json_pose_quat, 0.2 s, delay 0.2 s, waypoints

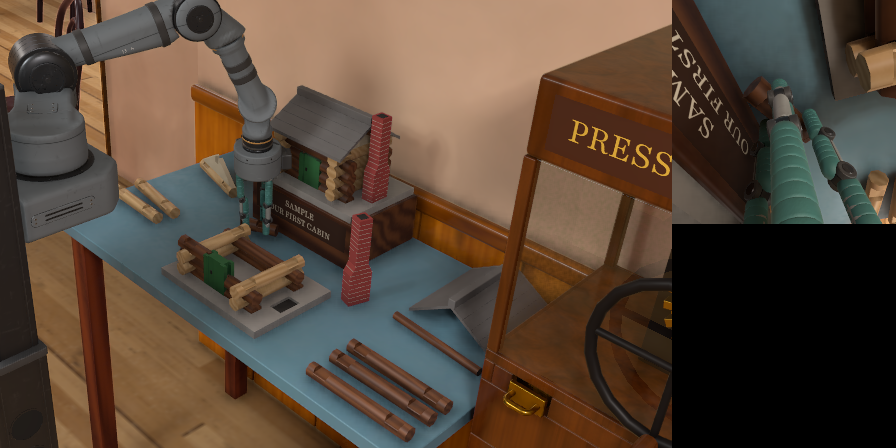R 545 -3 32, 8 5 -100, -91 -40 -10, 39. Base. Camera -585 -1221 997, 65 57 -50, 69 -73 7
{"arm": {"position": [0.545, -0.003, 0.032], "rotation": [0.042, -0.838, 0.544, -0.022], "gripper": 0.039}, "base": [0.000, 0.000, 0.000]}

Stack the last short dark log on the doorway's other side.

{"arm": {"position": [0.545, -0.003, 0.152], "rotation": [0.045, -0.837, 0.544, -0.025], "gripper": 0.029}, "base": [0.000, 0.000, 0.001]}
